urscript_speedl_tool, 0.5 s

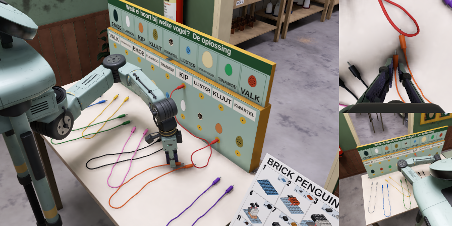R 9 902 954, 11 99 0, 8 0 -100, 12. Base. Camera 922, 0 58 82, 100 0 0

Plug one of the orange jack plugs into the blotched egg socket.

speedl(in_tool([0.048, -0.027, -0.131, 0.03, 0.00, -0.24]), a=5)
rq_move(254)
set_base([0.000, 0.000, 0.000])
